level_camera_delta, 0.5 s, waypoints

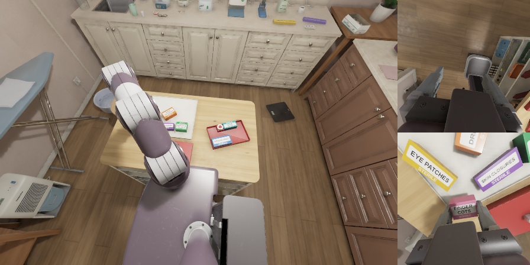R -322 803 497, -1 100 1, 88 1 -48, 58. L -490 642 -308, 0 100 0, 12 0 99, 94. Base. Head -83 62. Camera 885, 0 88 47, 100 0 0

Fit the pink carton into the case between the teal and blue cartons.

R685484485500468499497 L500500500
